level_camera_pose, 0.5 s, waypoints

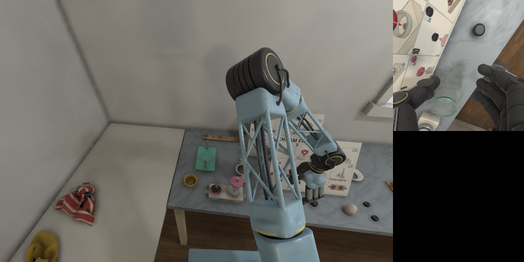R 495 794 436, -1 100 0, 30 0 -95, 71, tips 0 -48 176, 30 45 178, 0 46 178, -30 45 178. Base. Camera 1736, 0 68 73, 100 0 0
R624698359499600500530500405071t500500500i500500500m500500500r500500500 B500500500

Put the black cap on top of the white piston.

R653707356499600499559500419071
